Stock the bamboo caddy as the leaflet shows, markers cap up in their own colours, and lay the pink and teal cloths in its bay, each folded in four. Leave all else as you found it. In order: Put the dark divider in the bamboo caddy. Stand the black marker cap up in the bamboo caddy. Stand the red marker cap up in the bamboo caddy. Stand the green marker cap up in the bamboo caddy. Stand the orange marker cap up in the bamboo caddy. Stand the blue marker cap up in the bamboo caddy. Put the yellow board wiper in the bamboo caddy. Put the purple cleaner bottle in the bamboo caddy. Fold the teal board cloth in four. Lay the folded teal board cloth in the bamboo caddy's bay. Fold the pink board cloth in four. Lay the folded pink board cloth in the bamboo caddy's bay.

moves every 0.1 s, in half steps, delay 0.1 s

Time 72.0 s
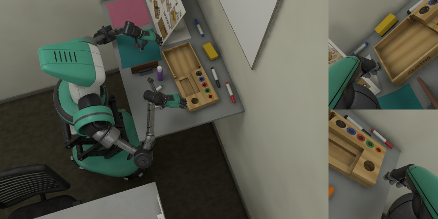C566 R493902438500600501596499527096t515488623i521606624m504606625r487607622l472604602e454914372 L464905531500600500404500474096t515512623i521394624m504394625r487393622l472396602e395917564

hold
R500496500 L500496500
R498486499e498488501 L498486499e498488499
R498474499e494476500 L498474499e494474498
R498462499501500498500e490462499 L498462499501500498500e488460497
R496456499e488456498 L498456499e488454497
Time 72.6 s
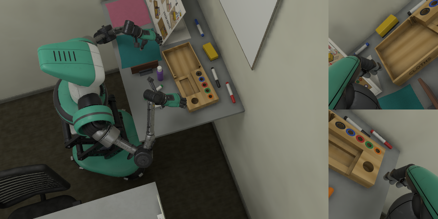C566 R493900438500600501596499527096t515488623i521606624m504606625r487607622l472604602e454912372 L464902531501600500404501474096t515512623i521394624m504394625r487393622l472396602e396915564

R498446499e491450502 L498448499e493446496
R500442500e494446505 L498442499e497444497
R500450500e493448502 L500448500e495448496
R500456500e490452499 L500454500e493452496
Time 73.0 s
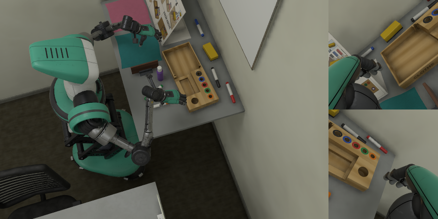C566 R492889438501600501596499527096t515488623i521606624m504606625r487607622l472604602e453902372 L463892531501600501404501474096t515512623i521394624m504394625r487393622l472396602e394905563

R500458500e490454499 L500458500e490454497
R500454500e492454500 L500456500e492452498
R500458500e492456500 L500458500e492454498
R500460500e490458499 L500460500e493456496
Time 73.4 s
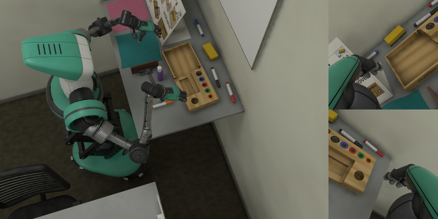C566 R492880438501600501596499527096t515488623i521606624m504606625r487607622l472604602e451892372 L463883531501600501404501474096t515512623i521394624m504394625r487393622l472396602e393895562

R500458500e492456500 L500458500e493456496
R500454500e494454500 L500454500e495452496
R500458500e492454500 L500456500e494454498
R500458500e494456500 L500458500e495454496
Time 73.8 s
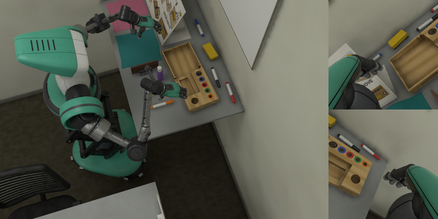C566 R492871438501600501596499527096t515488623i521606624m504606625r487607622l472604602e449883373 L463874531501600501404501474096t515512623i521394624m504394625r487393622l472396602e392886562

R500460500e492456500 L500462500e492456498
R500456500e494454500 L500456500e495454496
R500456500e496454501 L500454500e497452497
R500458500e496456501 L500456500e497454497
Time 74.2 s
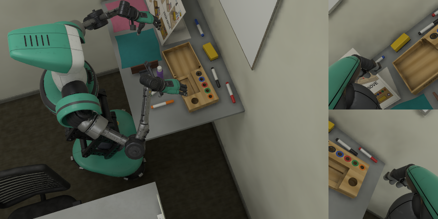C566 R493863438501600501596499527096t515488623i521606624m504606625r487607622l472604602e448874373 L463866531501600501404501474096t515512623i521394624m504394625r487393622l472396602e391877561

R500462500e496458501 L500462500e494456498
R500460500e496458501 L500462500e496458499
R500460500e498460501 L500462500e499458498
R500464500e497462503 L500462500499500502500e499460498
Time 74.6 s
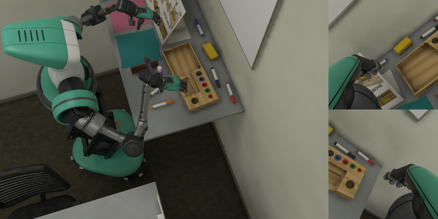C566 R493854438501600501596499527096t515488623i521606624m504606625r487607622l472604602e447865373 L463857531501600500404501474096t515512623i521394624m504394625r487393622l472396602e390868561

R500470500499500502500e494466500 L500470500e494464498
R500480500e494474500 L500480500e492474498
R500490500 L500492500
hold
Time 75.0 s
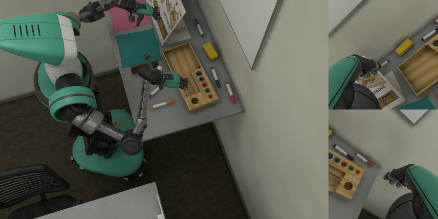C566 R493848438500600501596500527096t515488623i521606624m504606625r487607622l472604602e446859373 L463851531500600500404500474096t515512623i521394624m504394625r487393622l472396602e389861560

hold
hold
hold
R500498500
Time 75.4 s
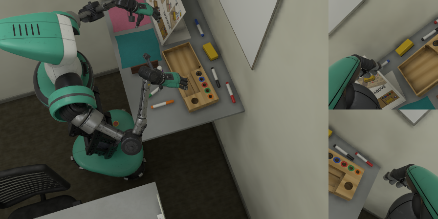C566 R493848438500600501596500527096t515488623i521606624m504606625r487607622l472604602e446859373 L464851531500600500404500474096t515512623i521394624m504394625r487393622l472396602e389861560

E507505
E526516
E546529
E554534
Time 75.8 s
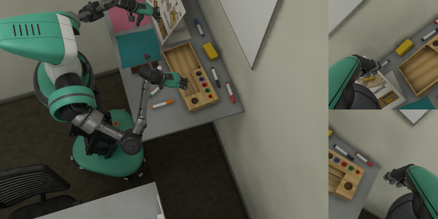C566 R493848438500600501596500527096t515488623i521606624m504606625r487607622l472604602e446859373 L463851531500600500404500474096t515512623i521394624m504394625r487393622l472396602e389860560

E542526
L500498500
hold
hold
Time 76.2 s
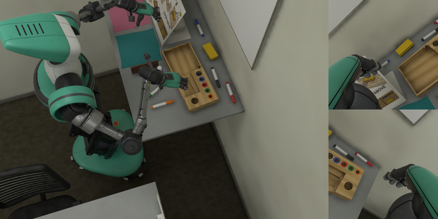C566 R493848438500600501596500527096t515488623i521606624m504606625r487607622l472604602e446859373 L464851531500600500404500474096t515512623i521394624m504394625r487393622l472396602e389860560

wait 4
Lr500502500
Li501500500m501500500r500520501l501508504
Li502500500r501552487l503537506
Li502500500m502500500r502562457l507561486
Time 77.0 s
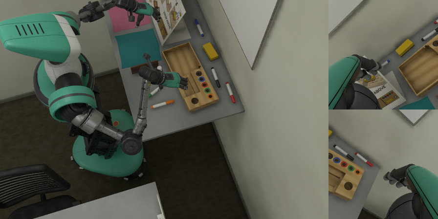C566 R493848438500600501596500527096t515488623i521606624m504606625r487607622l472604602e446858373 L464851531500600500404500474096t515512623i522394624m504394625r488406623l472401605e389860560

Lr502542447l506555457
Lr502515460l504527453
Lr501502487l500504472
Lr500500498l500499493
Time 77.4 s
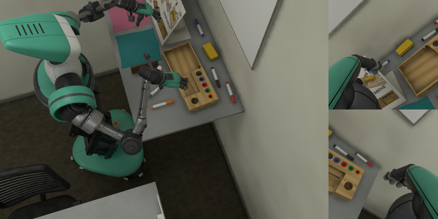C566 R493848438500600501596500527096t515488623i521606624m504606625r487607622l472604602e446858373 L464851531500600500404500474096t515512623i523394624m506394625r490460569l478462565e389860560

L500500500t500498501i501506501m500503500r500500497l501499497
L499506497503506499500t500492501i501511501m500508500e489498508
L497516494504514497500t500489501i500514501m500512500e475496516
L492530489507526495500t500488501i500512500m500512500e455496523
L488544484510536494500t500488500i500511500m500512500e443504521
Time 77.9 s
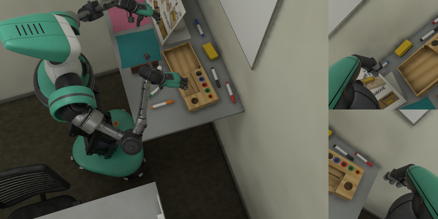C566 R493848438500600501596500527096t515488623i521606624m504606625r487607622l472604602e446858373 L464852531501600502402501478086t515505624i524406626m506401625r490460566l479461560e387860562

L485556478516546493500t500488500i500511500m500512500
L484564475517554491500t500488500i500512500m500512500
L482568474517558491500t500488500i500512500m500512500e429522504
L484568475517558491500t500489500i500511500m500512500
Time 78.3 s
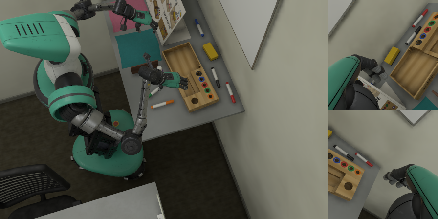C566 R493848438500600501596500527096t515488623i521606624m504606625r487607622l472604602e446858373 L461863527508599511401507508057t515490624i524420626m506417625r490460566l479461559e375861565

L484570475518558489500t500490500i500506500m500510500
L484570475518558489500t500492500i500503500m500505500
L483570477518558492500t500497500i500501500m500503500
L483570477518558492500t500501500i500502500
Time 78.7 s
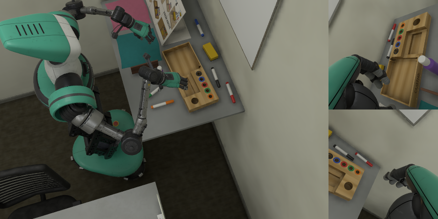C566 R493848438500600501596500527096t515488623i521606624m504606625r487607622l472604602e446858373 L459877522520596518413510548033t515478625i524430626m506429625r490460566l479461559e362863567

L483570477517558491500t500495499i500504499m500504499r500499499l500500499
L483570477517558491500t500498500i500500499m500501500r500499500l500500501
L483570477517558491500i500499500l500500501
L484570480518556492500l500500501
